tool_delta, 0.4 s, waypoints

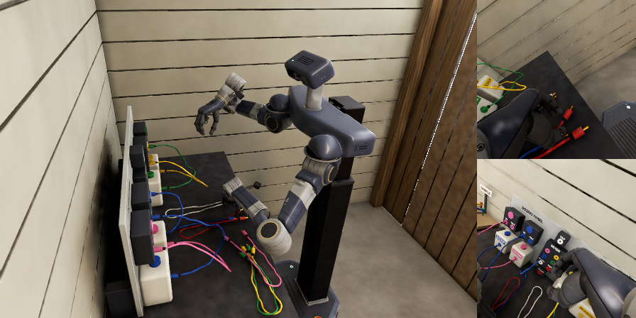R -118 608 1254, -11 96 -26, -87 -22 -45, 23, tips 15 27 124, 23 66 125, 7 66 125, -10 40 66, -21 40 59. L 13 953 1193, 13 99 8, 24 4 -97, 23, tips 15 -28 124, 24 -66 125, 7 -66 125, -10 -40 66, -22 -39 60. Base. Camera 1014, 1 51 86, 100 -2 0

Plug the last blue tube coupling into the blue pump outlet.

R500500500500500500500t500500500i500500500m500500500r500500500l501500499 L503500506500500500490t500496500i500504500m500504500r500500499l501500500 B500500500
